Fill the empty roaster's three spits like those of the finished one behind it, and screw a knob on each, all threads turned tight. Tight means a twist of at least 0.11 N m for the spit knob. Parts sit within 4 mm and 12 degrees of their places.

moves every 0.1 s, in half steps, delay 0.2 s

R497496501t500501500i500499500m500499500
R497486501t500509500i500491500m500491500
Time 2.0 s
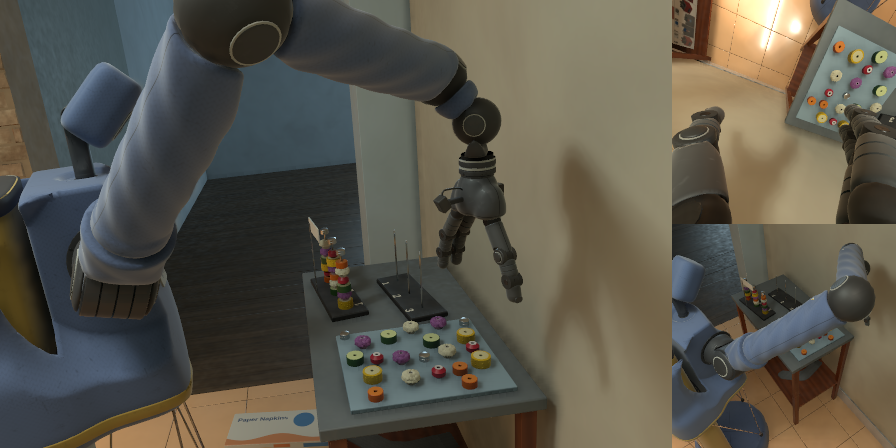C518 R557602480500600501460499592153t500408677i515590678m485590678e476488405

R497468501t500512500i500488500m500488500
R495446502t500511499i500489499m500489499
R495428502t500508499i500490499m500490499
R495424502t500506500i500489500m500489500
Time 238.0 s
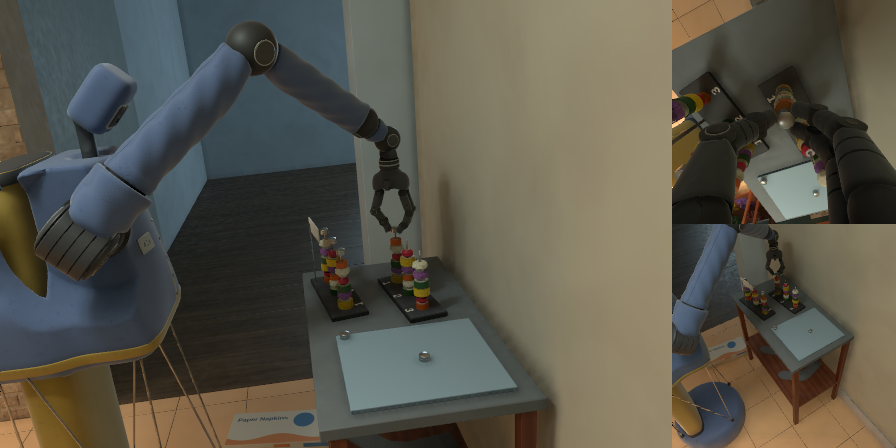C518 R533636655500600500595500467017t500479678i515518678m485519679e454498580

R498498502500586500500t500510497i500496498m500493498
R498500500500604500500t500516494i500492496m500487496
R498500500502608500500t500519492i500488494m500484494
R498500500502606498500i500488495
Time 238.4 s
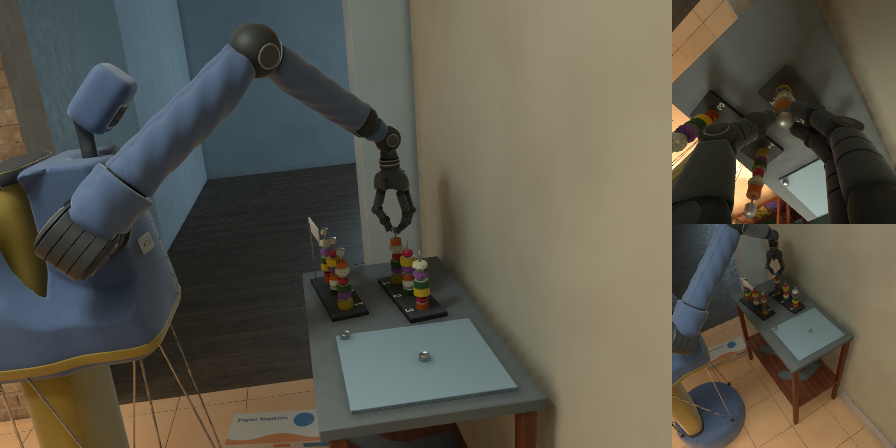C518 R533636655500600500578500437015t500480677i515515678m485519678e457500577

R498498500500606500500t500517493
R498498502500606500500
R498500502500608500500
R498500502500608500500
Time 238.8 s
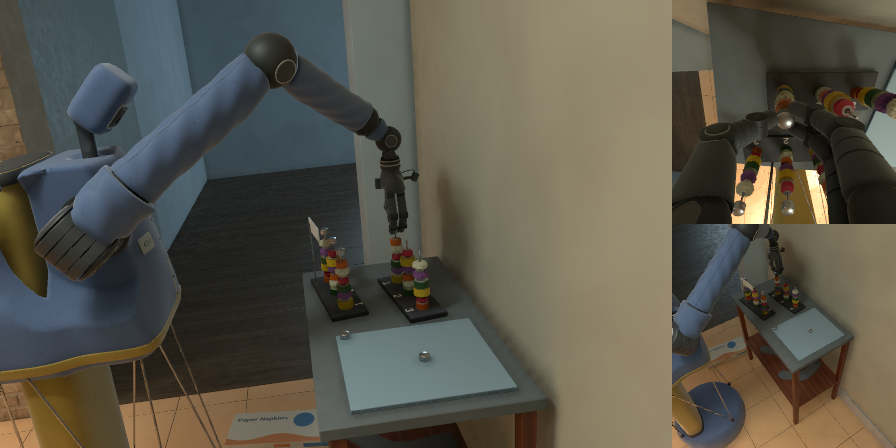C518 R534636655500600500507500400013t500481676i515514677m485517678e466506570

R498500500500606500500
R496500500500606498500
R498500502500606498500
R498500502500606500500
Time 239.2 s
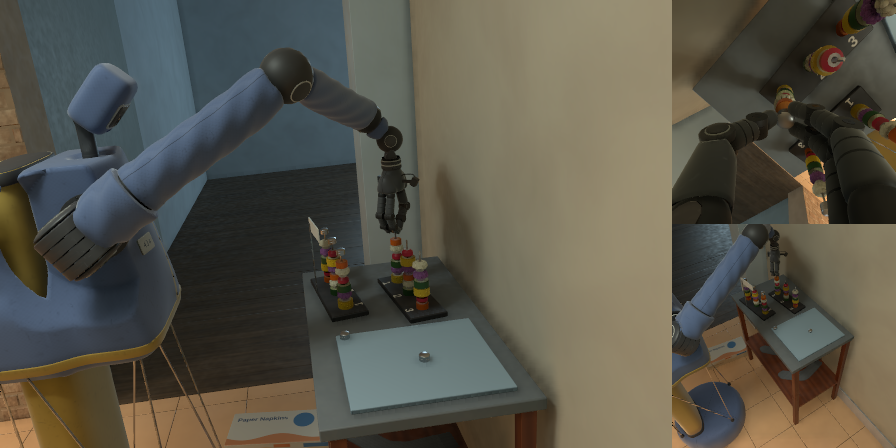C518 R534636655500600500431500428012t500481676i515514677m485517678e473515564

R496500502500602500500e524542496
R496500502500602500500
R496500502500602498500
R496500502500600498500
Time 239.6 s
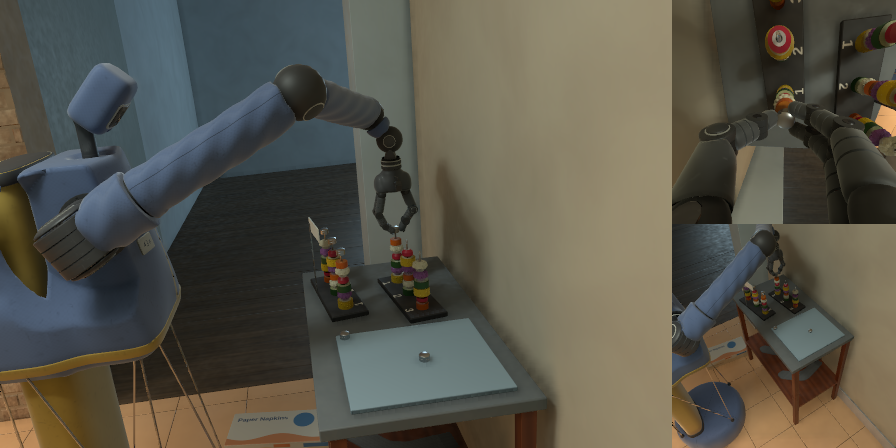C518 R534636655500600500400500501012t500481676i515514677m485517678e480523560

R496500502500598500500e516538501
R498500502500596500500
R498500502500596498500
R496500502500598498500
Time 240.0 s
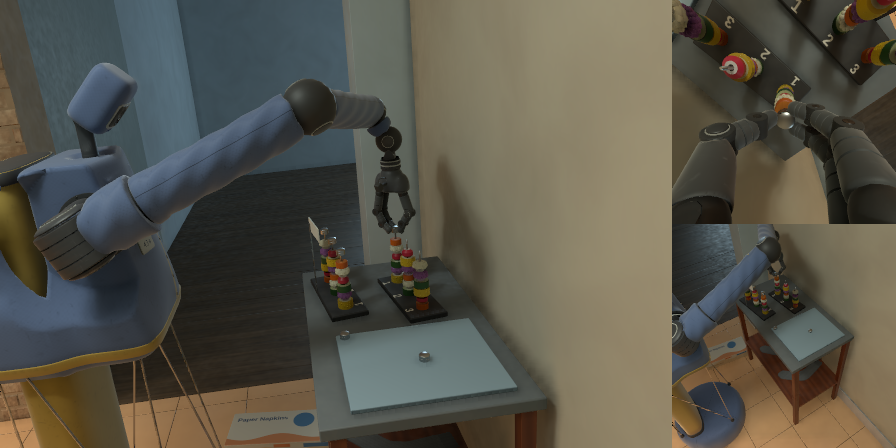C518 R534636654500600500429500571012t500481676i515514677m485517678e484531557

R496500502500598500500e510528505
R496500502500596500500
R496500502500594498500e508524505
R496500500500594498500e506516506
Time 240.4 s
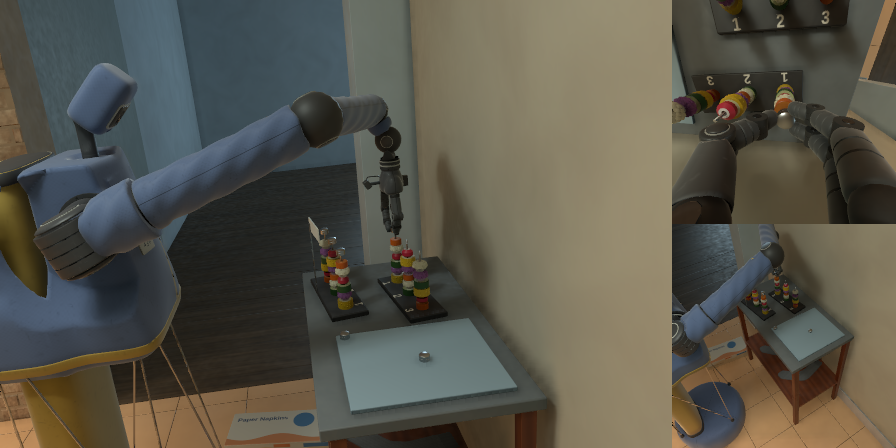C518 R534636654500600500496500600012t500481676i515514677m485518678e487537555

R496500500500592500500
R498500502500594500500
R498500502500594500500
R498500500500594498500
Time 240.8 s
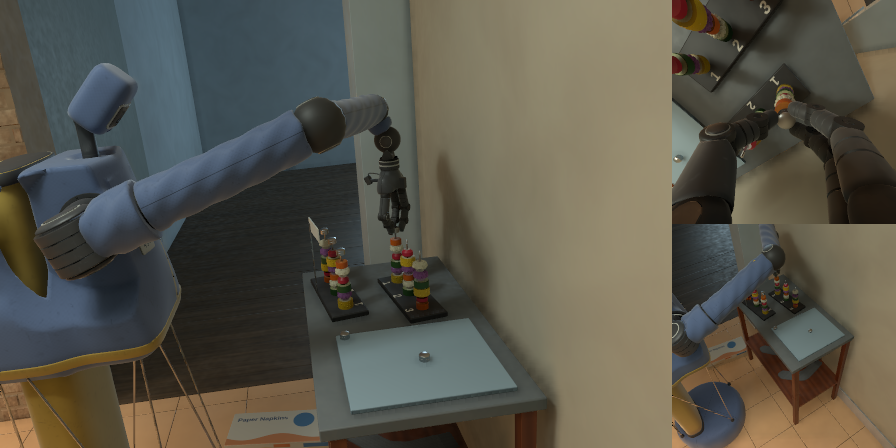C518 R533636655500600500563500578012t500482676i515514677m485518678e488541555

R498500500500580498500i500491496m500482493
R500500496500542500500t500515494i500494498m500480493
R500500494500514500500i500496498m500478492
hold
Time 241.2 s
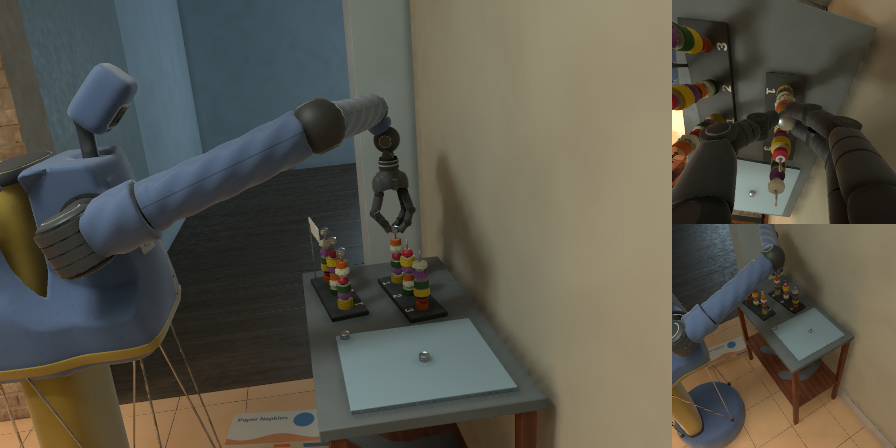C518 R533636656500600500598500522010t500483676i515510676m485521679e488541556

hold
R498500494500502500500t500509497i500498499m500487496e496490506
R498498494t500502500i500499500m500498500e493482510
Rt500499500i500501500m500501500e493484508
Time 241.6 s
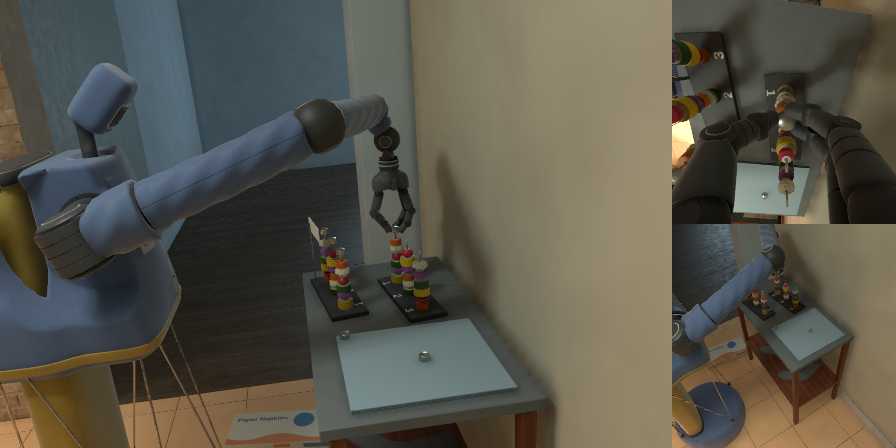C518 R533636656500600500599500516010t500483676i515509676m485521679e488541556

R500494494500500500500t500497500i500503500m500502500
R499478490t500496500i500504500m500503500e487468507
R495460488500498500500t500494499i500510500m500505499e478446502
R489456479500492498500t500490500i500517500m500507499e479444491
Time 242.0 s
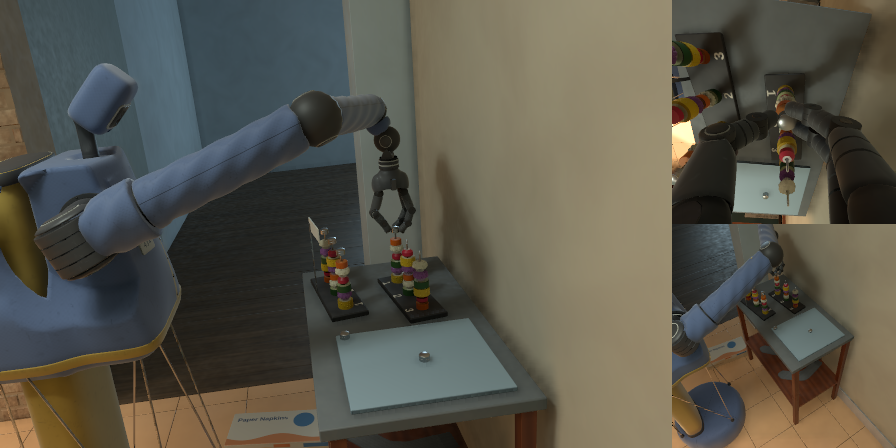C518 R533636656500600500599500515014t500480676i515511676m485523679e486537556

R486468471500486500500i500517500m500505499e488460477
R485482459500476500500i500509501m500502500
R484492447500468500500i500502501
R480498435500466502500
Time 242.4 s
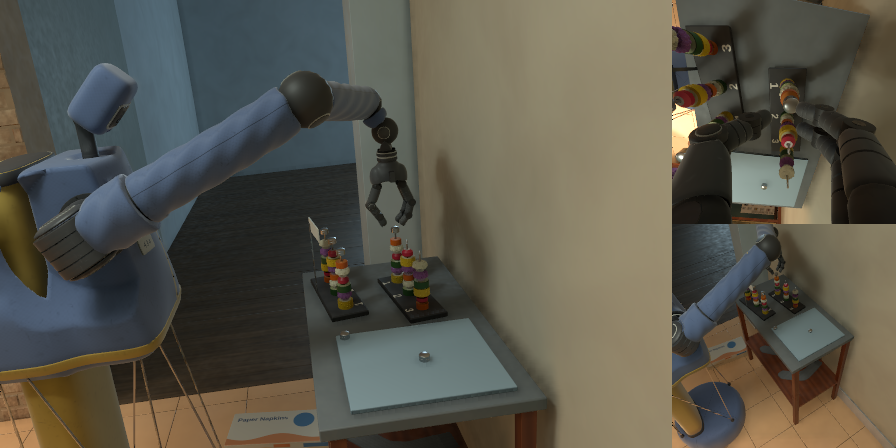C518 R531628651500600500598500520035t500471676i515528677m485529678e482525553

R475498426500464502500e499482428
R473500422498464500500
R471502422498464500500
R469510424500464502500
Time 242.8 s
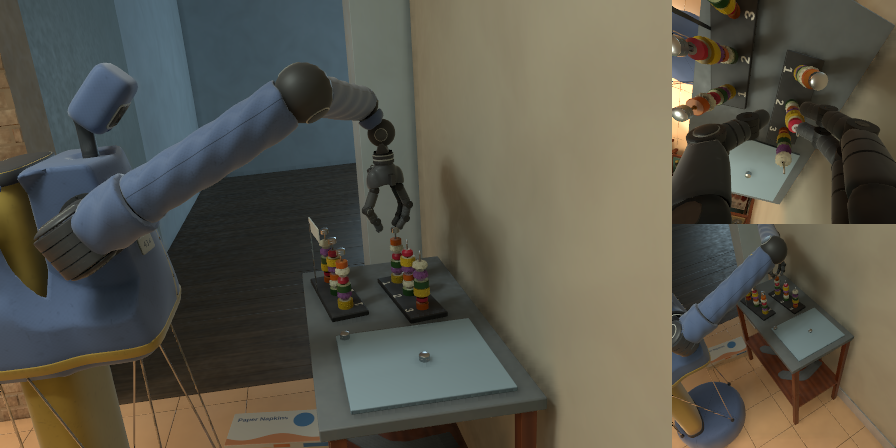C518 R527628637500600501589500545038t500469676i515530678m485530678e482520537

R467516428500466502500e495494427
R468520436498466502500
R470520446498466502500
R468526448498466502500
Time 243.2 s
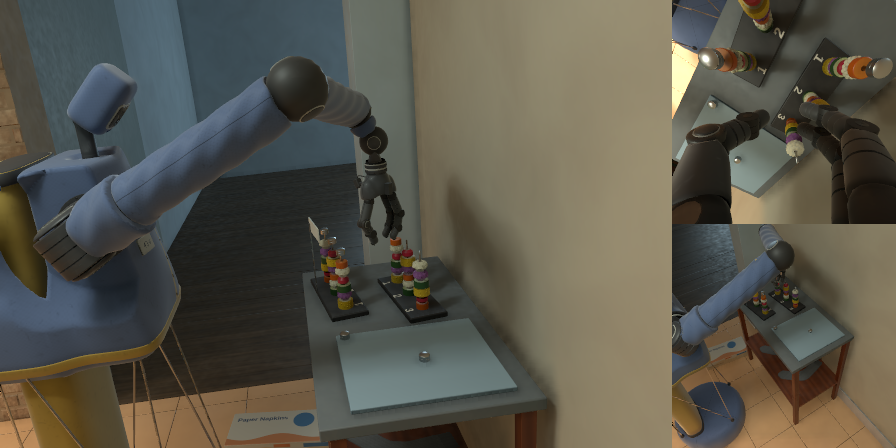C518 R521631619501600501573499568038t500469676i515530678m485530678e481517519

R466530448500464502500
R464534447500464500500e495506450
R462540445498464500500e495506454
R460542447498464502500e497514452
